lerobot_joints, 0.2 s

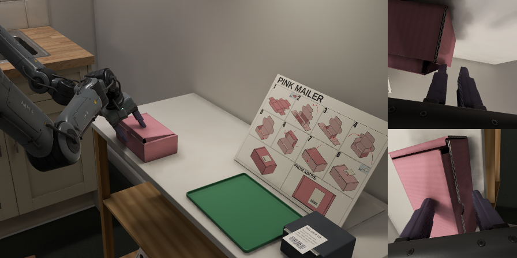R joints 30 -1 -46 73 8 -79 -45, 599 10 75, 46 -7 -89, -88 13 -46, 62. L joints 69 34 -122 84 20 -32 93, 647 130 82, 83 -31 -46, 34 94 -3, 20. Torso joints 586. Base. Camera -128 -1024 726, 62 64 -46, 73 -68 3
{"right_j1.pos": 30.1, "right_j2.pos": -1.4, "right_j3.pos": -46.0, "right_j4.pos": 73.5, "right_j5.pos": 8.1, "right_j6.pos": -79.1, "right_j7.pos": -44.7, "right_grip.pos": 66, "left_j1.pos": 69.5, "left_j2.pos": 34.3, "left_j3.pos": -121.5, "left_j4.pos": 84.2, "left_j5.pos": 19.8, "left_j6.pos": -31.6, "left_j7.pos": 93.4, "left_grip.pos": 22, "t1.pos": 586.2, "forward.pos": 0.0, "left.pos": 0.0, "turn_left.pos": 0.0}

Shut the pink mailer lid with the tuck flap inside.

{"right_j1.pos": 29.1, "right_j2.pos": -0.4, "right_j3.pos": -47.8, "right_j4.pos": 74.2, "right_j5.pos": 8.9, "right_j6.pos": -78.0, "right_j7.pos": -43.8, "right_grip.pos": 66, "left_j1.pos": 68.8, "left_j2.pos": 33.7, "left_j3.pos": -122.0, "left_j4.pos": 83.6, "left_j5.pos": 17.9, "left_j6.pos": -32.3, "left_j7.pos": 93.4, "left_grip.pos": 21, "t1.pos": 585.2, "forward.pos": -0.1, "left.pos": 0.2, "turn_left.pos": 0.0}
